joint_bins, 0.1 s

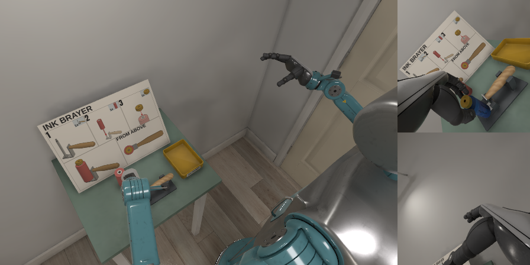R joints 6 39 1 127 -105 24 -121, 466 -191 419, 30 95 4, 93 -30 19, 96, tips 15 -12 123, 21 106 124, 4 106 125. L joints 20 49 -21 102 41 -64 17, 489 352 121, -1 1 -100, -99 12 2, 35, tips 15 -22 124, 24 -72 125, 6 -72 125. Torso joints 423. Base. Camera 77 450 976, 45 -40 -80, -60 -80 6

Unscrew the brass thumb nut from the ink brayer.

128 128 128 128 128 128 128 255 128 128 128 128 128 128 128 128 128 139 130 121 110 165 128 72 94 128 128 128 128 128 128 128 128 128 128 128 128 128
